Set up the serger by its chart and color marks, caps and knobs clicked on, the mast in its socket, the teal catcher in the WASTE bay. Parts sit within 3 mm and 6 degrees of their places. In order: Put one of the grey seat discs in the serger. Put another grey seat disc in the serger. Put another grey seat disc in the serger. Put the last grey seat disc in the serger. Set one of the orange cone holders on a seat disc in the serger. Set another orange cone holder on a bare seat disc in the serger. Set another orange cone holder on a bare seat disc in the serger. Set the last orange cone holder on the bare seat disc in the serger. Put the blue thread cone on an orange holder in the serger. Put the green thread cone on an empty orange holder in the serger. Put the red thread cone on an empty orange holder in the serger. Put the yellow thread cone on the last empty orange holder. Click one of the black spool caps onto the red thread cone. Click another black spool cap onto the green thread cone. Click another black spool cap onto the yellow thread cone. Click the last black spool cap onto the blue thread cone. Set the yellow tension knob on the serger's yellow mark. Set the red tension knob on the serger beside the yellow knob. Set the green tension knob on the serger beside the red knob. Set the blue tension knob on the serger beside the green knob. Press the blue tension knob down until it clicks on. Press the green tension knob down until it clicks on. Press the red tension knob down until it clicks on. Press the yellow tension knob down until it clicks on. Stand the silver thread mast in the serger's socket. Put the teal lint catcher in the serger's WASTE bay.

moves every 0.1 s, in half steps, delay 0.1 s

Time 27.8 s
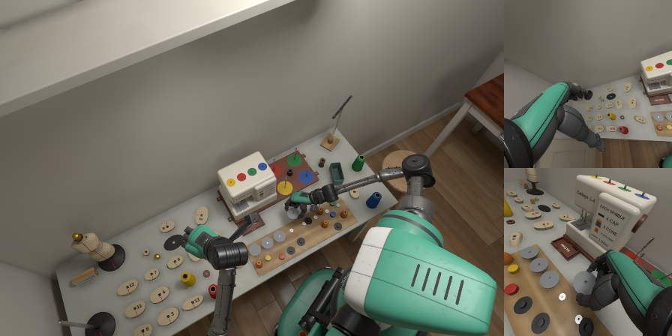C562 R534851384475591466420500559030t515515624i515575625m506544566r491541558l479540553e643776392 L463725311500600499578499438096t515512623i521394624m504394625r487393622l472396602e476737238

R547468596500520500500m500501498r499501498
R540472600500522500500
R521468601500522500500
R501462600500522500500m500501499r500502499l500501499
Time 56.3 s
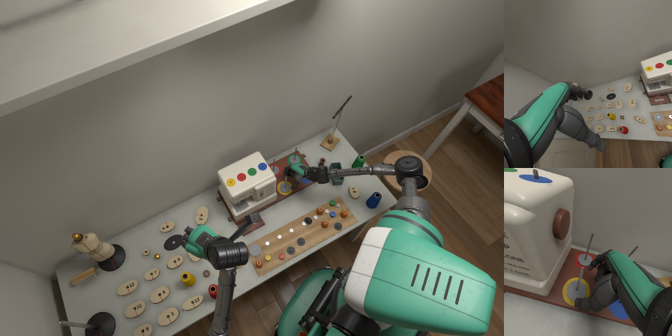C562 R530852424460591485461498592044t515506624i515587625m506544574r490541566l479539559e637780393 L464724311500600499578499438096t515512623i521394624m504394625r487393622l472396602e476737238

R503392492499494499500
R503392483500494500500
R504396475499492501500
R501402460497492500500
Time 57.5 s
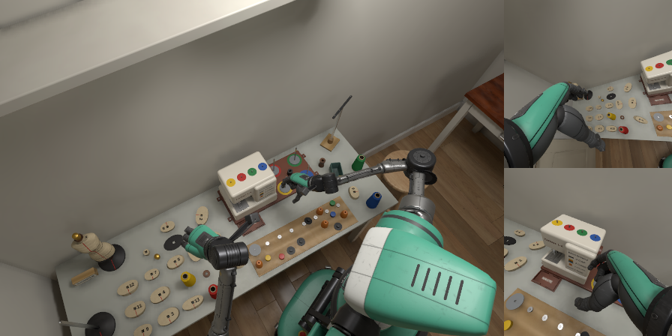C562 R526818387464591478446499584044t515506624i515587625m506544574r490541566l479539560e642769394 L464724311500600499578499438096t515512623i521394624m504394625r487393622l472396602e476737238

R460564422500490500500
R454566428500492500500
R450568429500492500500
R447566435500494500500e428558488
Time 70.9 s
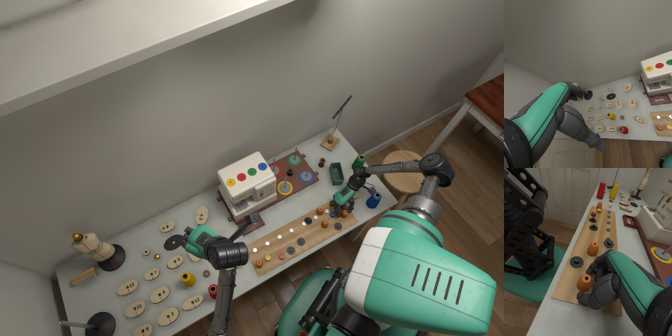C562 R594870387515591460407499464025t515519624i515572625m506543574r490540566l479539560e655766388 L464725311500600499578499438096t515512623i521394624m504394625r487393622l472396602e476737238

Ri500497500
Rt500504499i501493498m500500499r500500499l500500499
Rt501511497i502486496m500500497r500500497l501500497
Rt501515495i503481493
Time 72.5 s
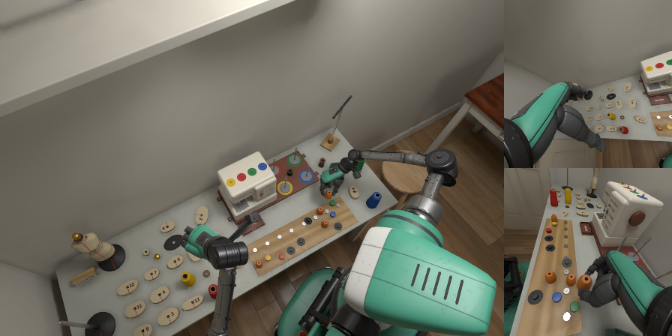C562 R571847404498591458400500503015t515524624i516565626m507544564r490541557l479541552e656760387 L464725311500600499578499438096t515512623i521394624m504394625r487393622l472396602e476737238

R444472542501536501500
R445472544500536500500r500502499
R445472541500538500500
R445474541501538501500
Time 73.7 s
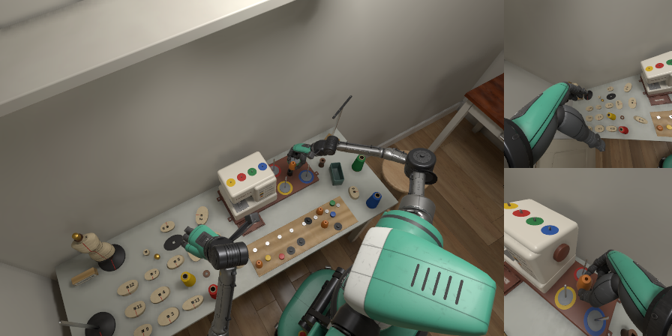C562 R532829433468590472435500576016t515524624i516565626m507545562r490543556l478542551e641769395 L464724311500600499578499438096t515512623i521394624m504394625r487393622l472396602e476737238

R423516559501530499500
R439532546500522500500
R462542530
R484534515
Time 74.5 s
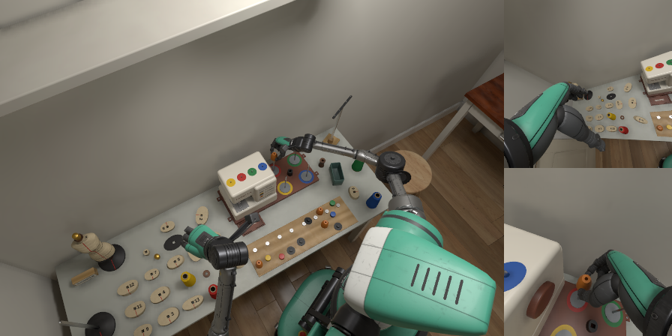C562 R514835447462590480453499588016t516524624i516565626m507545562r490543556l478542551e620778397 L464724311500600499578499438096t515512623i521394624m504394625r487393622l472396602e476737238

hold
R500510500501500499500
R500518500500500497500
R500522500
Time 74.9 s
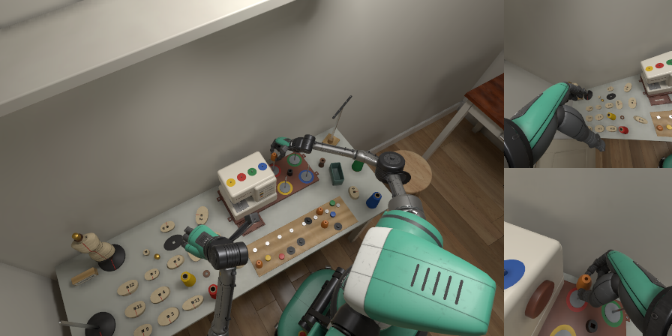C562 R514836447463591481453499588016t516524624i516565626m507545562r490543556l478542551e620779397 L464725311500600499578499438096t515512623i521394624m504394625r487393622l472396602e476738238

R500524500
R499538499
R499556499
R501574499
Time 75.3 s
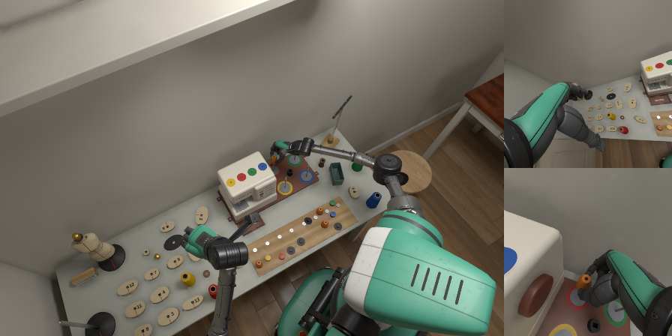C562 R514843447463591480453500588016t516524624i516565626m507545562r490543556l478542551e618781397 L464725311500600499578499438096t515512623i521394624m504394625r487393622l472396602e476738238

R501582499
R499578499
R499564499e473520489
R499546499
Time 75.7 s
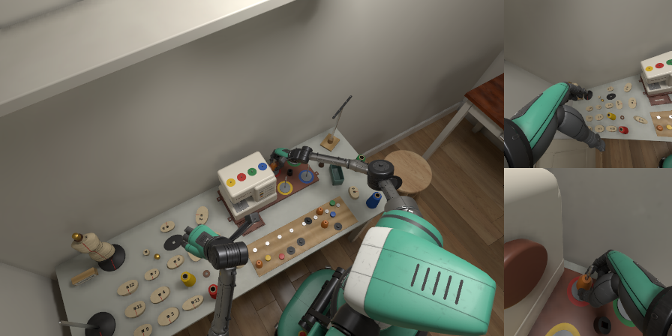C562 R514858446463591480453500588016t516524624i516565626m507545562r490543556l478542551e613788394 L464725311500600499578499438096t515512623i521394624m504394625r487393622l472396602e476738238

R500528500
R500516497
hold
hold
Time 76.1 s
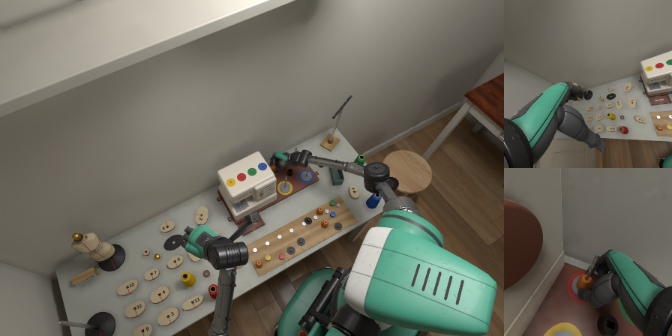C562 R514866446463591481453500588016t516525624i516565626m507545562r490543556l478542551e610790393 L464725311500600499578499438096t515512623i521394624m504394625r487393622l472396602e476737238

hold
Rt502509498i501490497
Rt500499500i500499500
Ri500501500
Rt500498500i500501500
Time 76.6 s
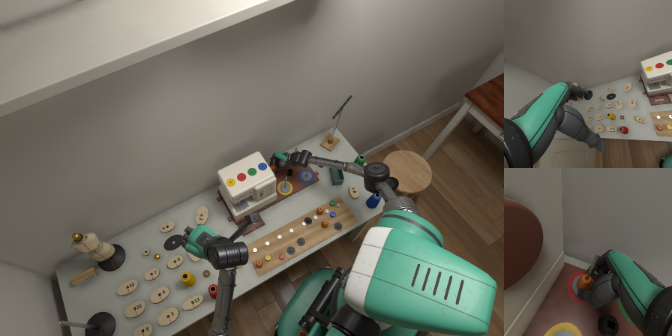C562 R513866446463591481453500588018t516523624i515567626m507545562r490543556l478542551e610790393 L464725311500600499578499438096t515512623i521394624m504394625r487393622l472396602e476737238

Rt500498500i500502500
Rt500497500i500502500
Rt500493500i500509500m500499504r500498504l500499503
Rt500495500m500499506r500499503
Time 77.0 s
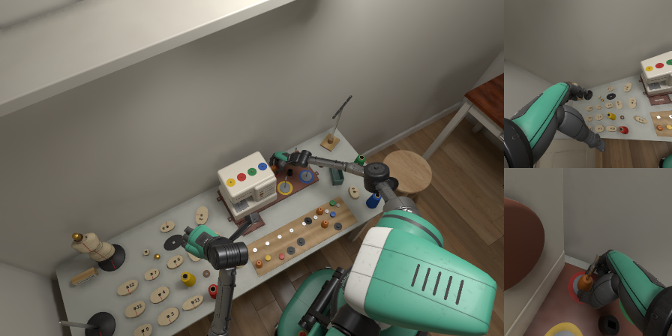C562 R513866446463591481453500588022t515521624i515570626m507545562r490543556l478542551e610790393 L464725311500600499578499438096t515512623i521394624m504394625r487393622l472396602e476737238

Rt500497500m500500507r500498507l501498506
Rm500500506
Rm500500506r500500504l500500503
Rr500500502l500500502
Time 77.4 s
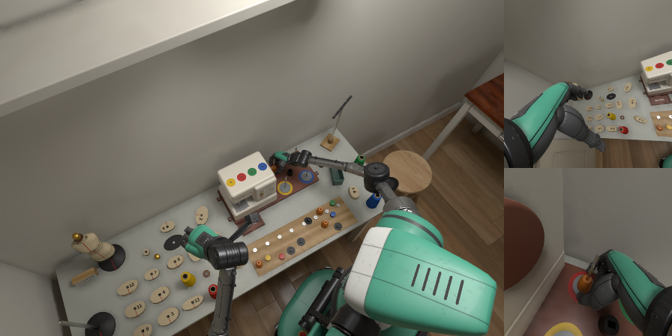C562 R513866446463591481453500588029t515517624i515577626m507544571r490541563l479539557e610790393 L464725311500600499578499438096t515512623i521394624m504394625r487393622l472396602e476737238

R504488504r500500502l500500502
R513470507
R517450509
R517434509
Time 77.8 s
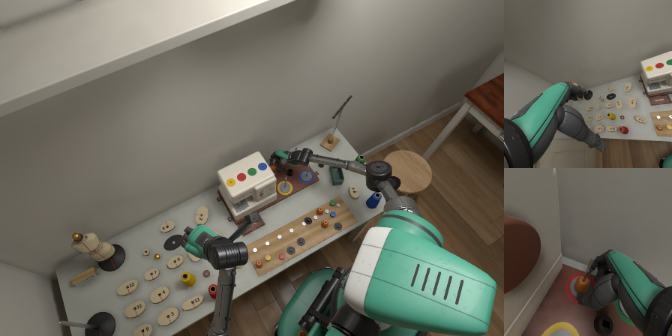C562 R515862447463591481453500588029t515516624i515577626m506544574r490541565l478540559e612789393 L463725311500600499578499438096t515512623i521394624m504394625r487393622l472396602e476737238

R517418509r500499501
R518404508
R526402498
R539414486
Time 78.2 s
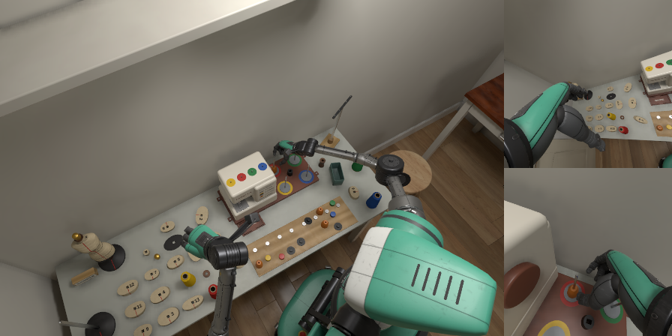C562 R519843449463591481453499588029t515516624i515577626m506544574r490540566l478540559e620782396 L463725311500600499578499438096t515512623i521394624m504394625r487393622l472396602e476737238

R555438470
R571468452
R578494437
R578514429
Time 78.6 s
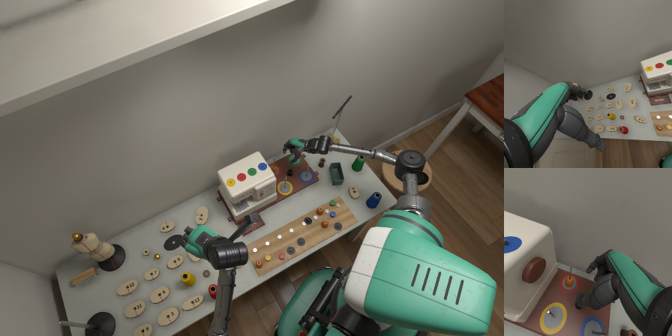C562 R530832443463591481453499589029t515516624i515577626m506544574r490540566l478540559e636773396 L463725311500600499578499438096t515512623i521394624m504394625r487393622l472396602e476737238

R577526424
R574534424
R570538423
R569540421
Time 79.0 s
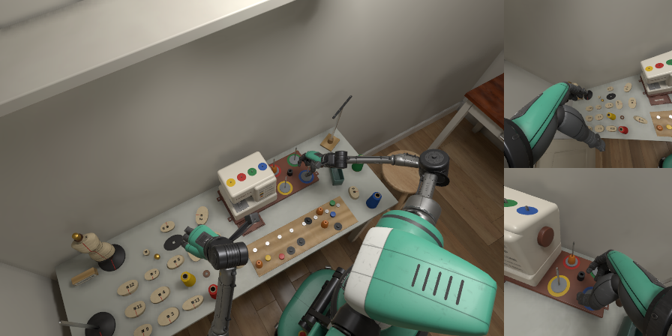C562 R548838426463591482454499589029t515516624i515577626m506544574r490540566l478540559e652764390 L464725311500600499578499438096t515512623i521394624m504394625r487393622l472396602e476737238

R569538421497498503500
R567538420e533466474
R566538421e532478473
R562538422e526486475
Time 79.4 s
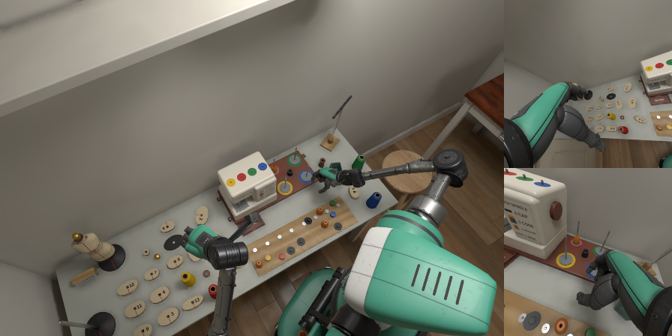C562 R561845411462591481453499588029t515516624i515577626m506544574r490540566l478540559e661755384 L464725311500600499578499438096t515512623i521394624m504394625r487393622l472396602e476737238

R553534431
R538526447
R522516468
R509508486
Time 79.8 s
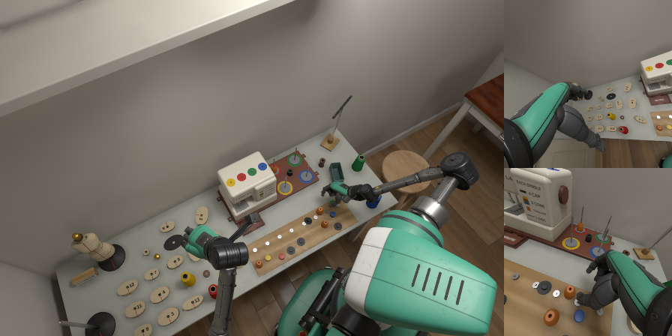C562 R573852396462590481453499588029t515516624i515577626m506544574r490540566l478540559e666752380 L464724311500600499578499438096t515512623i521394624m504394625r487393622l472396602e476737238

hold
hold
hold
R492524497
R482546492
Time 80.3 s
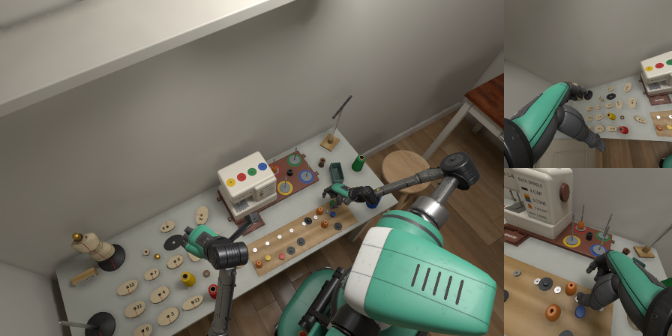C562 R574853395462591480453500588029t515516624i515577626m506544574r490540566l478540559e666752379 L464725311500600499578499438096t515512623i521394624m504394625r487393622l472396602e476737238

R476558489
R475560488
R479554487
R483542491
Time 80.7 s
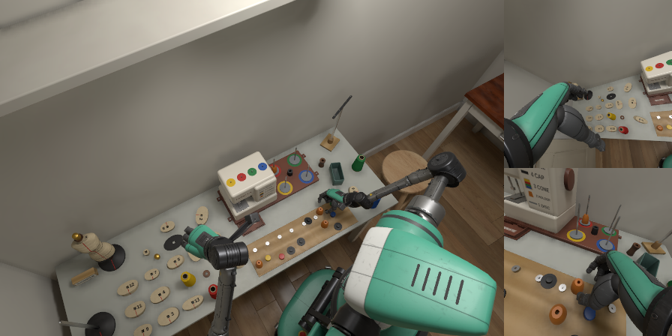C562 R570863393462590480453500588029t515516624i515577626m506544574r490540566l478540559e659762385 L464725311500600499578499438096t515512623i521394624m504394625r487393622l472396602e476737238

R492522494
R497506497
hold
hold
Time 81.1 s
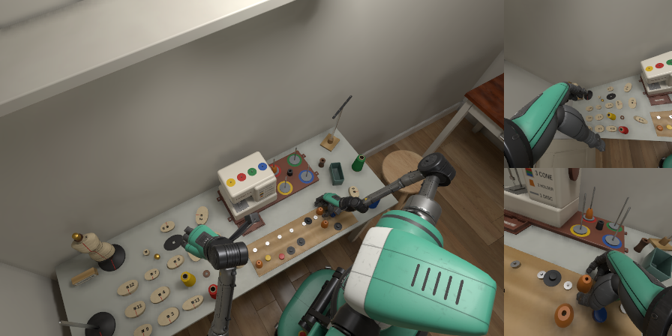C562 R567870392462590480453500588029t515516624i515577626m506544574r490540566l478540559e655766388 L464724311500600499578499438096t515512623i521394624m504394625r487393622l472396602e476737238

Rt500505500i500493499
Rt500511500i500487499
Rt500512500i500487500
Rt499510500i500489500
Rt500501499i500498499
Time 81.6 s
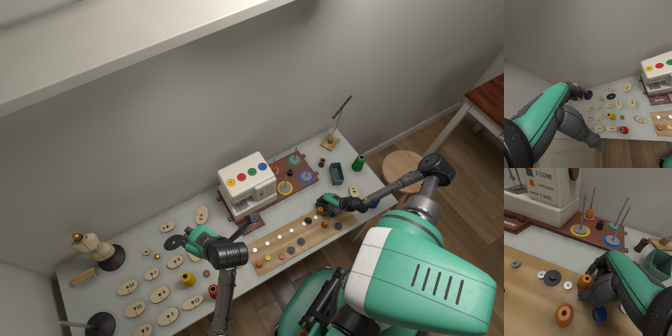C562 R567870392462591480453500588018t515523624i515568625m507544574r490540566l478540559e655766388 L464725311500600499578499438096t515512623i521394624m504394625r487393622l472396602e476737238

Rt500507498i501492497m500500498r500501498l501500499
Rt501514496i502486495m500500497r500500497l501500497
Rt502517495i503485495m500500497r500500497
R500488503t502518495i503484495m500500497r500500497l500500498
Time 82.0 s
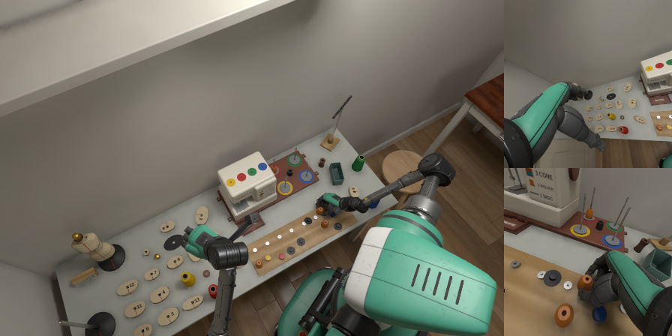C562 R567870392462591480453500588016t515524624i515566625m507544572r490540565l479540558e655766388 L464725311500600499578499438096t515512623i521394624m504394625r487393622l472396602e476737238

R497464508m500500497r500500497l500500498
R489440524m500500497r500500497l500500498
R479424545m500500497r500500497l501501498
R473420561m500500497r500500497l500501498
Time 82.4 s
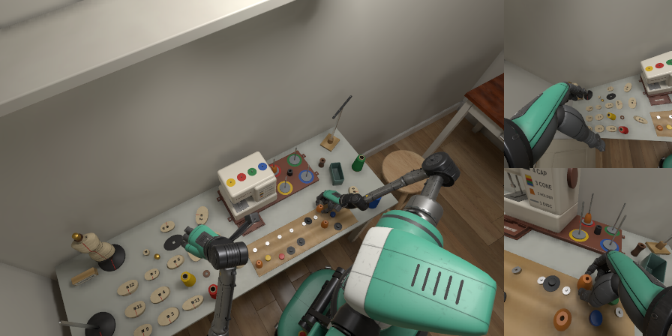C562 R566863394462591480453500588015t515525624i516566625m507544569r490540561l479540555e658763386 L464725311500600499578499438096t515512623i521394624m504394625r487393622l472396602e476737238

R470420573
R468424580t502517496m500500497r500501498l500500498
R467428581
R467432584
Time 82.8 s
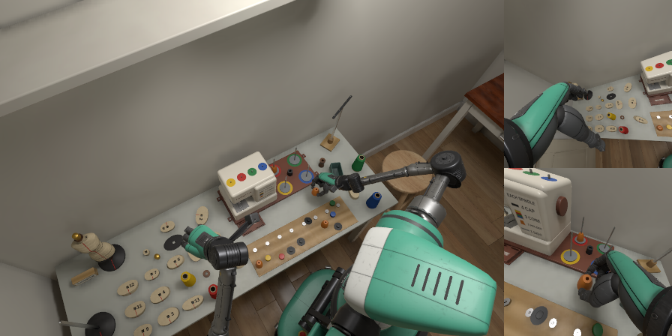C562 R559846409462591480453500588015t515525624i516566625m507544565r491540558l479541553e660758385 L464724311500600499578499438096t515512623i521394624m504394625r487393622l472396602e476737238

R466438587m500501498r499501499l500501499
R466444590
R468450594
R468462597501502499500i501484495r500501499
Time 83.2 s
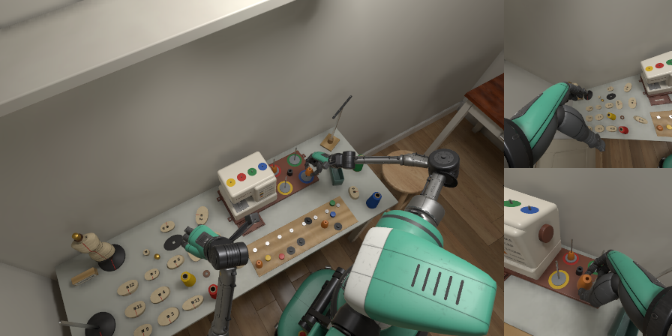C562 R552833428462590480453500588015t515525624i516566625m507545562r490541557l478541551e657759387 L464724311500600499578499438096t515512623i521394624m504394625r487393622l472396602e476737238

R467474602
R467492602
R470512597e428532529
R478530579
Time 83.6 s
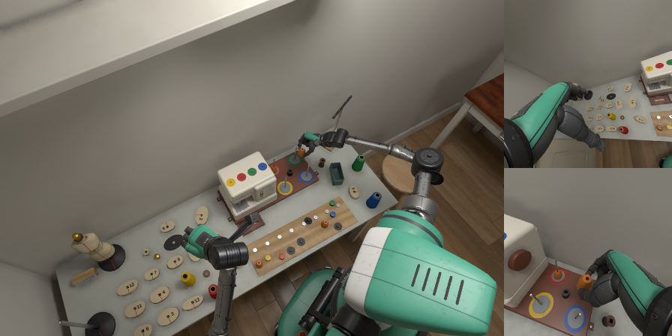C562 R544827449463591480453500588016t515525624i515566625m507545562r490542556l478542551e645766393 L464724311500600499578499438096t515512623i521394624m504394625r487393622l472396602e476737238

R487540551
R495538524
hold
R501504501
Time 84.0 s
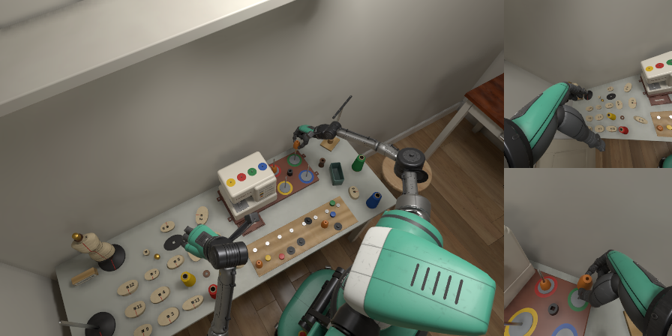C562 R541834461462591480453500588016t516525624i515566625m507545562r490542556l478542551e634771396 L463725311500600499578499438096t515512623i521394624m504394625r487393622l472396602e476737238

hold
hold
hold
R501510499
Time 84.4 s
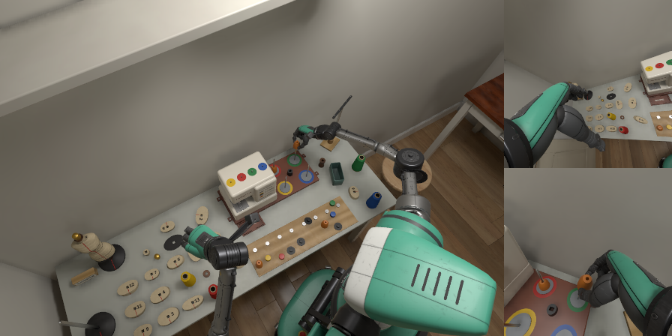C562 R541834462462591481453499588016t516525624i515566625m507545562r490542556l478542551e634772396 L464724311500600499578499438096t515512623i521394624m504394625r487393622l472396602e476737238

R500518497
R500522497
R500524497
R499538499
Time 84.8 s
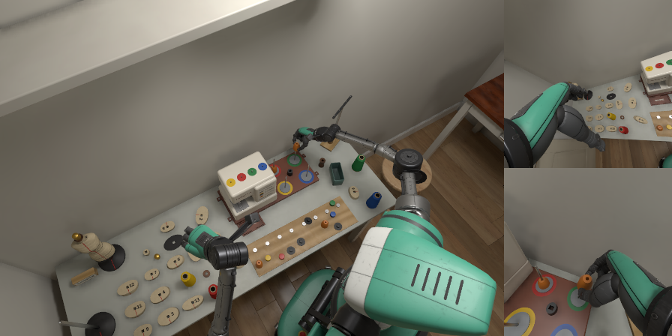C562 R541838461462591481453500589016t516525624i515566625m507545562r490542556l478542551e634773396 L464725311500600499578499438096t515512623i521394624m504394625r487393622l472396602e476737238

R500556500
R500574500
R499582499
R499578499
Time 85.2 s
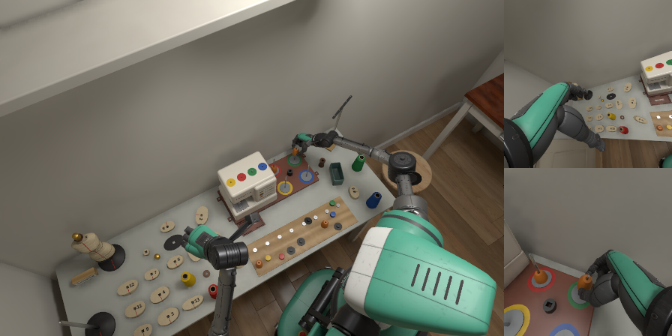C562 R540852461462591481453500588016t515525624i515566625m507545562r490542556l478542551e630778396 L464725311500600499578499438096t515512623i521394624m504394625r487393622l472396602e476737238

R499566499
R499548499
R499530499
R499516499
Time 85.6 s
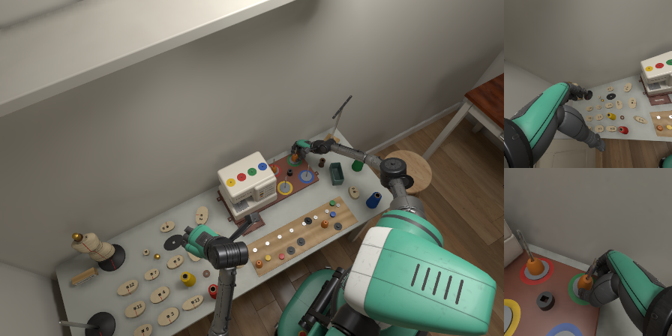C562 R540864461462591481454500589015t515525624i515566625m507545562r490542556l478542551e625785394 L464725311500600499578499438096t515512623i521394624m504394625r487393622l472396602e476737238

hold
R499498499500498500500
hold
hold
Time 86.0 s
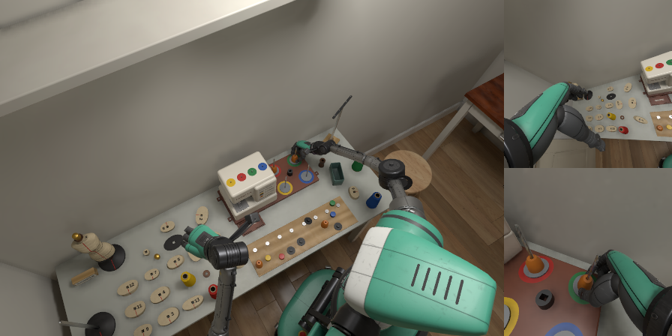C562 R540866461462591480453500588015t515525624i515566625m507545562r490542556l478542551e623787394 L464724311500600499578499438096t515512623i521394624m504394625r487393622l472396602e476737238

Rt501512497i502487497r500501500
Rt501504499i501496499
Rt500499500i500501500r500499500
Rt501499500i500501500r500499500
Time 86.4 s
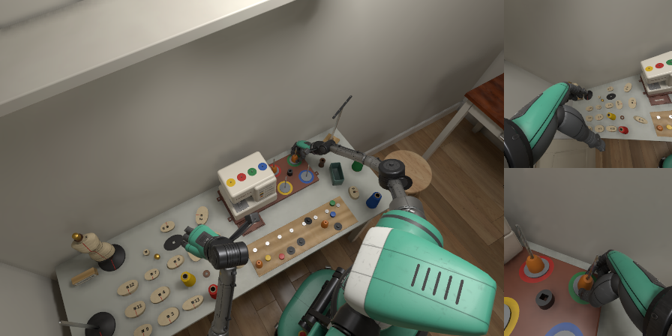C562 R540866461462591480453500588016t515525624i515567625m507545562r490543556l478542551e623787394 L464724311500600499578499438096t515512623i521394624m504394625r487393622l472396602e476737238

R500500500t501498500i500501500
Rt500498500i500502500
Rt500494500i500506500m500499502r500500501l500499501
Rt500494500i500507500m500499506r500498503l501498503
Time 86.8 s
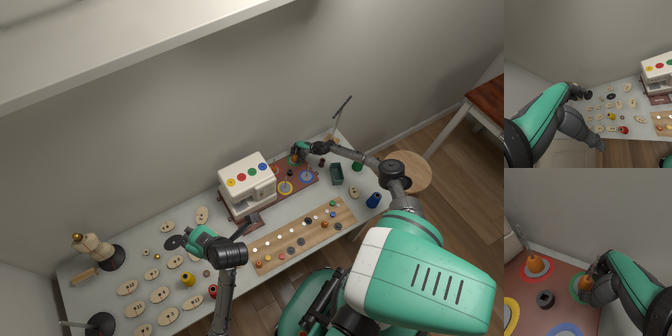C562 R540866461462591480453500588020t515522624i515570625m507545562r490542556l478542551e623787394 L463725311500600499578499438096t515512623i521394624m504394625r487393622l472396602e476737238

Rr500499506l501498505
Ri500503500m500500506r500499504l500500504
Rm500500506r500500503l500500502
Rm500500505r500500502l500500502
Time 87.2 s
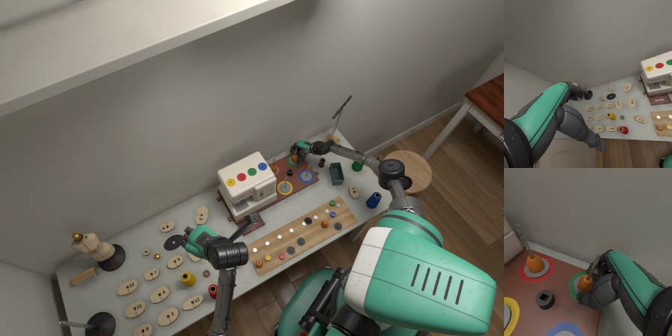C562 R540866461462591480453500588028t515517624i515576625m507544569r490540561l479540556e623787394 L464725311500600499578499438096t515512623i521394624m504394625r487393622l472396602e476737238

R501496501r500500502
R508478503m499500502r500500502l500500502
R517458506r500500502l500500502e527470508
R528440509500498500500r500500502e538460508
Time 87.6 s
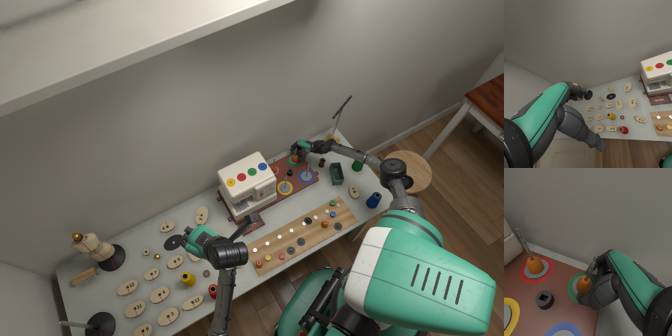C562 R541863462462591480453499588028t515517624i515577625m506544574r490540564l478540558e625786394 L463725311500600499578499438096t515512623i521394624m504394625r487393622l472396602e476737238

R537430507500494500500
R550420494500486500500
R559414480500478500500
R559418458497472500500
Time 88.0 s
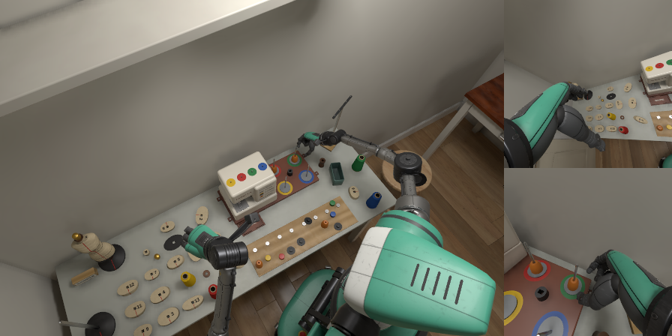C562 R550847462464591479447499585029t515517624i515577625m506544574r490540566l478539559e635777395 L463725311500600499578499438096t515512623i521394624m504394625r487393622l472396602e476738238

R551428438497468500500
R538448418497464500500
R525466405497460500500
R514484399497460500500
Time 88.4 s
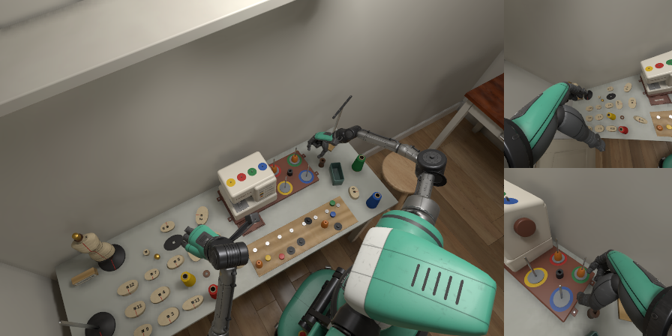C562 R561834447470591470428499570029t515517624i515577625m506544574r490540566l478539559e650765391 L464724311500600499578499438096t515512623i521394624m504394625r487393622l472396602e476738238

R509500398499460501500
R506514398499460501500
R506522401497460500500
R506530401499460499500
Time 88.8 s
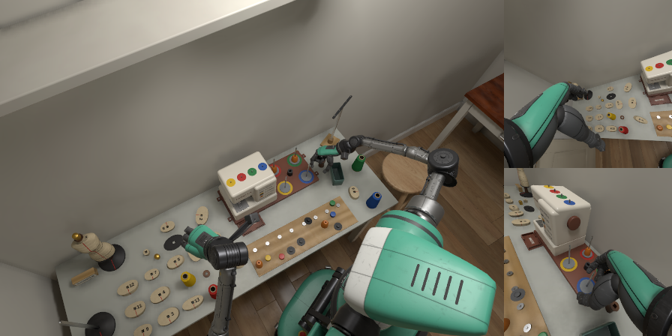C562 R563834425480591463411499546029t515517624i515577625m506544574r490540566l478539559e657758387 L464725311500600499578499438096t515512623i521394624m504394625r487393622l472396602e476738238

R507536400499460499500
R510540400497462500500
R514544399497464500500
R517546401500468500500
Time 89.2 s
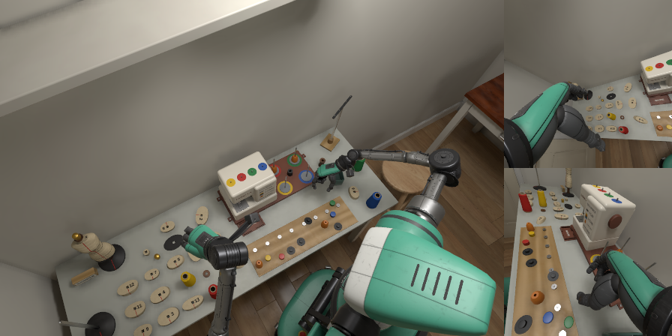C562 R566842403492591459402500519029t515517624i515577625m506544574r490540566l478539559e658757386 L464725311500600499578499438096t515512623i521394624m504394625r487393622l472396602e476738238

R518548409500474500500
R516542427499486501500
R513532449497494500500
R508516473
